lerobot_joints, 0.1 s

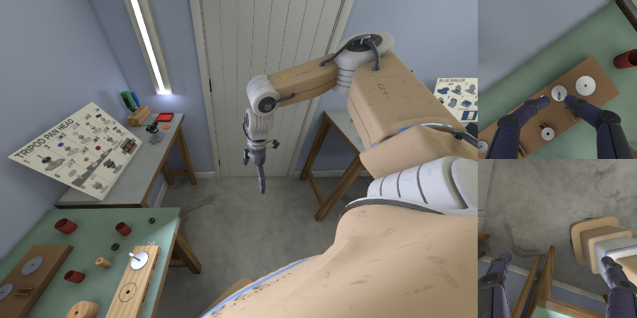R joints 115 45 -125 111 -68 10 -12, 367 -330 158, 0 0 -100, -97 26 0, 126, tips 0 -74 146, 0 74 147. L joints 101 38 -126 63 -56 8 -129, 537 447 126, 25 11 -96, 37 -93 -1, 20, tips 0 19 146, 0 -18 146. Torso joints 591. Base. Camera 84 -49 615, 58 -44 -69, -60 -80 0
{"right_j1.pos": 114.8, "right_j2.pos": 45.1, "right_j3.pos": -124.6, "right_j4.pos": 110.9, "right_j5.pos": -68.2, "right_j6.pos": 10.0, "right_j7.pos": -12.5, "right_grip.pos": 100, "right_thumb_x.pos": 0.0, "right_thumb_y.pos": -74.4, "right_thumb_z.pos": 146.1, "right_index_x.pos": 0.0, "right_index_y.pos": 73.7, "right_index_z.pos": 146.7, "left_j1.pos": 101.1, "left_j2.pos": 37.9, "left_j3.pos": -126.0, "left_j4.pos": 63.5, "left_j5.pos": -56.4, "left_j6.pos": 7.8, "left_j7.pos": -128.9, "left_grip.pos": 16, "left_thumb_x.pos": 0.0, "left_thumb_y.pos": 18.7, "left_thumb_z.pos": 146.0, "left_index_x.pos": 0.0, "left_index_y.pos": -18.4, "left_index_z.pos": 146.2, "t1.pos": 590.6, "forward.pos": 0.0, "left.pos": 0.0, "turn_left.pos": 0.0}

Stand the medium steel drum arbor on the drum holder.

{"right_j1.pos": 114.8, "right_j2.pos": 45.0, "right_j3.pos": -124.6, "right_j4.pos": 110.8, "right_j5.pos": -68.2, "right_j6.pos": 10.0, "right_j7.pos": -12.5, "right_grip.pos": 100, "right_thumb_x.pos": 0.0, "right_thumb_y.pos": -74.4, "right_thumb_z.pos": 146.1, "right_index_x.pos": 0.0, "right_index_y.pos": 73.6, "right_index_z.pos": 146.8, "left_j1.pos": 99.1, "left_j2.pos": 38.0, "left_j3.pos": -125.6, "left_j4.pos": 63.7, "left_j5.pos": -54.8, "left_j6.pos": 6.6, "left_j7.pos": -127.9, "left_grip.pos": 17, "left_thumb_x.pos": 0.0, "left_thumb_y.pos": 19.0, "left_thumb_z.pos": 146.1, "left_index_x.pos": 0.0, "left_index_y.pos": -19.3, "left_index_z.pos": 146.4, "t1.pos": 590.6, "forward.pos": 0.1, "left.pos": -0.1, "turn_left.pos": 0.0}
